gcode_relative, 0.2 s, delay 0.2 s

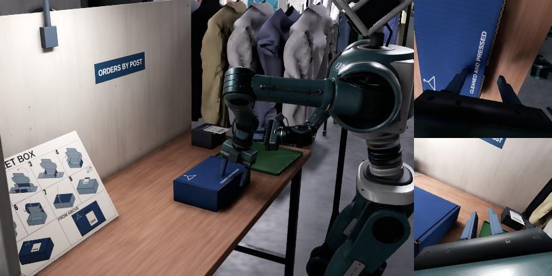R 439 -197 154, 99 -5 -11, 2 -82 57, 24. L 433 42 81, 22 -5 -97, -96 19 -22, 67. Base. Camera 69 1440 738, 29 -90 -34, -95 -31 1

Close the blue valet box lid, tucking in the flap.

T1 G91 G1 X0.0 Y0.0 Z0.0 A-0.2 B0.0 C0.1 S24.1
T2 G91 G1 X0.0 Y0.0 Z0.0 A0.0 B0.0 C0.0 S66.8
